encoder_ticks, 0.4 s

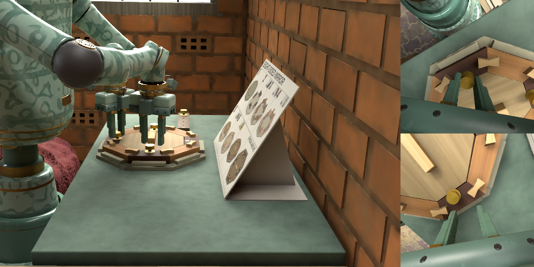R joints 71 27 -88 104 100 -105 -146, 408 -80 902, 0 0 -100, 97 -23 0, 36. L joints 49 21 -81 121 94 -130 -74, 278 39 878, 0 0 -100, 55 84 0, 24. Torso joints 375. Base. Camera 650 -1239 1284, -10 95 -29, 99 11 2
2857,2350,1051,3233,3187,849,389,36,2605,2282,1126,3429,3123,572,1201,24,375,0,0,2048

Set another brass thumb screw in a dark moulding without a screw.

2857,2349,1051,3233,3186,849,388,36,2606,2281,1123,3432,3124,571,1204,42,375,0,0,2048
